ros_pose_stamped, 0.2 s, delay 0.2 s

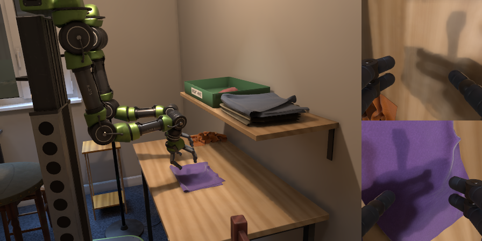R 490 -72 72, 45 7 -89, 89 -11 45, 64, tips 0 -41 145, 12 40 147, -12 40 147. L 513 149 63, 55 8 -83, -82 -12 -56, 64, tips 0 41 146, 12 -40 146, -12 -40 147. Base. Camera 322 -1433 670, 11 96 -27, 99 -13 -6
right_pose: {position: {x: 0.4903, y: -0.0721, z: 0.0721}, orientation: {x: 0.718, y: 0.654, z: 0.197, w: 0.131}}
right_gripper: {position: 0.0643}
right_thumb: {thumb_x: 0.0000, thumb_y: -0.0413, thumb_z: 0.1454}
right_index: {index_x: 0.0115, index_y: 0.0401, index_z: 0.1466}
right_middle: {middle_x: -0.0115, middle_y: 0.0402, middle_z: 0.1467}
left_pose: {position: {x: 0.5131, y: 0.1494, z: 0.0630}, orientation: {x: -0.723, y: 0.627, z: -0.191, w: 0.218}}
left_gripper: {position: 0.0643}
left_thumb: {thumb_x: 0.0000, thumb_y: 0.0415, thumb_z: 0.1457}
left_index: {index_x: 0.0115, index_y: -0.0398, index_z: 0.1464}
left_middle: {middle_x: -0.0115, middle_y: -0.0401, middle_z: 0.1468}
base: {forward: 0.0000, left: 0.0000, turn_left: 0.000}

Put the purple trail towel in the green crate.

right_pose: {position: {x: 0.4861, y: -0.0750, z: 0.0728}, orientation: {x: 0.614, y: 0.751, z: 0.180, w: 0.163}}
right_gripper: {position: 0.0648}
right_thumb: {thumb_x: 0.0000, thumb_y: -0.0419, thumb_z: 0.1454}
right_index: {index_x: 0.0115, index_y: 0.0400, index_z: 0.1466}
right_middle: {middle_x: -0.0115, middle_y: 0.0401, middle_z: 0.1467}
left_pose: {position: {x: 0.5151, y: 0.1441, z: 0.0603}, orientation: {x: -0.796, y: 0.527, z: -0.223, w: 0.196}}
left_gripper: {position: 0.0645}
left_thumb: {thumb_x: 0.0000, thumb_y: 0.0411, thumb_z: 0.1457}
left_index: {index_x: 0.0115, index_y: -0.0402, index_z: 0.1464}
left_middle: {middle_x: -0.0115, middle_y: -0.0400, middle_z: 0.1469}
base: {forward: 0.0000, left: 0.0002, turn_left: 0.000}
